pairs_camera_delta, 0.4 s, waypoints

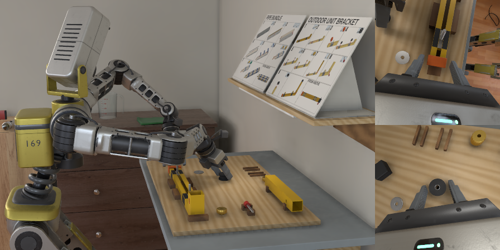R 131 178 1988, 48 70 52, 61 16 -78, 53. L -50 142 2052, 10 93 -35, -99 4 -17, 64. Base. Camera 1431, -1 -98 -21

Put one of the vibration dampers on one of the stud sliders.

R: position x=+1 y=+3 z=+1 rotation rx=+0.3 ry=+0.1 rz=-0.6 grip=-25 | L: position x=-1 y=-14 z=-1 rotation rx=+0.1 ry=-0.1 rz=+0.1 | base forward=+0 left=+0 turn_left=+0.0
